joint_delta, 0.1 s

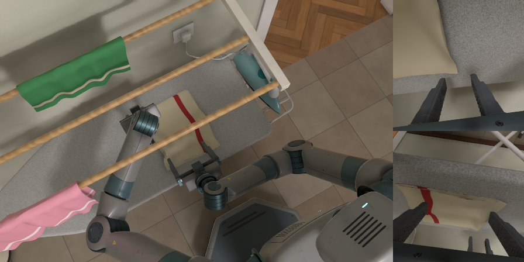R joints 31 -4 -79 105 -18 -105 74, 503 141 915, 74 -1 -67, 1 100 -1, 125. L joints 49 36 -58 98 36 -80 53, 720 236 932, 48 2 -88, -4 100 0, 50. Torso joints 841. Camera 216 263 2295, 24 -13 -96, -48 -88 0

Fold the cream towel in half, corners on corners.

R502497502502501494496500 L501501501504503495500500
